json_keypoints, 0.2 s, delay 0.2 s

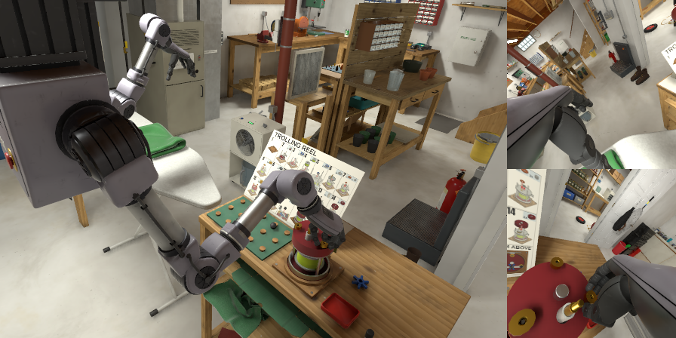R 516 -417 158, 0 0 -100, 69 -73 0, 21, tips 14 32 123, 22 66 124, 5 70 126, -12 41 57, -27 39 52. L 593 425 416, 0 0 -100, -100 0 0, 96, tips 15 12 123, 26 -105 124, 5 -106 125, -16 -106 122, -40 -102 103. Base. Camera -148 -771 805, 61 61 -51, 73 -68 7
{"right": {"points": [515.5, -417.8, 277.8, 501.8, -402.5, 157.8, 529.9, -432.2, 157.8], "thumb": [14.0, 31.8, 123.2], "index": [22.2, 65.6, 124.3], "middle": [5.0, 69.7, 125.6], "ring": [-11.6, 41.5, 56.6], "little": [-27.4, 38.6, 52.1]}, "left": {"points": [592.7, 424.5, 535.7, 534.7, 424.6, 415.7, 650.7, 424.5, 415.7], "thumb": [15.0, 12.0, 123.1], "index": [25.9, -105.4, 124.4], "middle": [5.0, -106.2, 125.3], "ring": [-16.1, -106.4, 121.7], "little": [-39.7, -102.0, 103.2]}, "base": [0.0, 0.0, 0.000]}

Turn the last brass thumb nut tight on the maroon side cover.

{"right": {"points": [514.6, -418.7, 277.6, 499.0, -406.6, 157.7, 530.6, -429.9, 157.6], "thumb": [13.9, 32.1, 123.2], "index": [22.2, 62.8, 122.9], "middle": [5.0, 67.8, 125.6], "ring": [-11.5, 41.3, 56.7], "little": [-27.6, 38.5, 52.1]}, "left": {"points": [592.7, 424.5, 535.3, 534.7, 424.5, 415.3, 650.7, 424.5, 415.3], "thumb": [15.0, 11.9, 123.1]}, "base": [0.1, 0.1, 0.000]}
